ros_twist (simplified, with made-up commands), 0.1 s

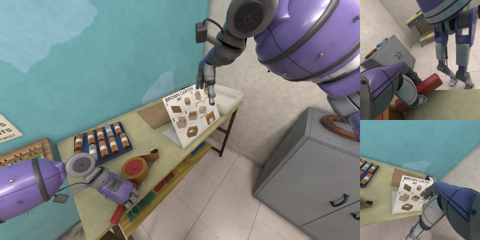R 475 -162 380, 0 0 -100, 100 0 0, 96, tips 15 -12 123, 21 106 124, 4 106 125, -13 107 122. L 337 152 24, 0 0 -100, 42 91 0, 17, tips 15 -27 125, 20 -59 126, 4 -59 126, -12 -59 122. Base. Camera 135 -16 543, 78 -15 -60, -19 -98 0

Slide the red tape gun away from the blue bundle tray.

right_twist: {linear: {x: 0.000, y: 0.000, z: 0.000}, angular: {x: 0.00, y: 0.00, z: 0.00}}
right_gripper: {position: 0.096}
right_thumb: {thumb_x: 0.000, thumb_y: 0.000, thumb_z: 0.000}
right_index: {index_x: 0.000, index_y: 0.000, index_z: 0.000}
right_middle: {middle_x: 0.000, middle_y: 0.000, middle_z: 0.000}
right_ring: {ring_x: 0.000, ring_y: 0.000, ring_z: 0.000}
left_twist: {linear: {x: -0.032, y: -0.101, z: -0.001}, angular: {x: -0.03, y: 0.00, z: 0.67}}
left_gripper: {position: 0.002}
left_thumb: {thumb_x: 0.000, thumb_y: 0.000, thumb_z: 0.000}
left_index: {index_x: 0.000, index_y: 0.000, index_z: 0.000}
left_middle: {middle_x: 0.000, middle_y: 0.000, middle_z: 0.000}
left_ring: {ring_x: 0.000, ring_y: 0.000, ring_z: 0.000}
cmd_vel: {linear: {x: 0.000, y: 0.000}, angular: {z: 0.00}}
